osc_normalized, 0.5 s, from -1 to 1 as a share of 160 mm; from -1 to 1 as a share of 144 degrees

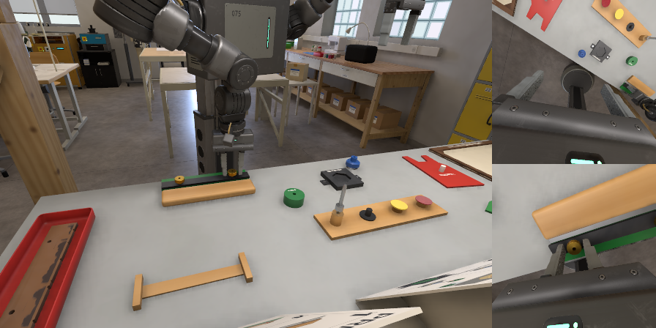R 399 -249 40, 0 0 -100, -43 -90 0, 34. L 546 185 385, 0 0 -100, 0 -100 0, 110. Camera 930 -590 414, -70 52 -49, 58 81 3

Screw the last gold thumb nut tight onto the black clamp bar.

[-0.003, 0.000, 0.005, 0.000, 0.000, -0.014, 0.99, 0.000, 0.000, 0.000, 0.000, 0.000, 0.000, -1.00]
